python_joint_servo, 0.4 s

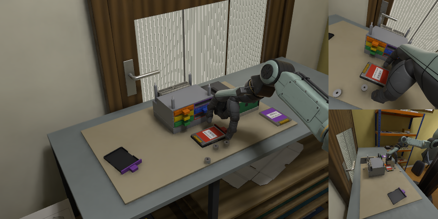R joints 0 10 89 23 -64 -8, 636 113 62, -5 30 -95, 98 19 1, 56, tips 19 5 148, 20 107 150, 8 52 89, -13 48 80. Torso joints 828. Base. Camera -113 491 654, 82 -22 -53, -29 -95 -6
arm.servo_j([-0.005, 0.174, 1.550, 0.399, -1.122, -0.148])
arm.gripper.move(0.056)
arm.move_thumb(0.019, 0.005, 0.148)
arm.move_index(0.020, 0.107, 0.150)
arm.move_middle(0.008, 0.052, 0.089)
arm.move_ring(-0.013, 0.048, 0.080)
torso.move(0.828)
base.move(0.000, 0.000, 0.000)

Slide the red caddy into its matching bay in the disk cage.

arm.servo_j([0.007, 0.243, 1.453, 0.318, -1.098, -0.201])
arm.move_ring(-0.013, 0.048, 0.079)
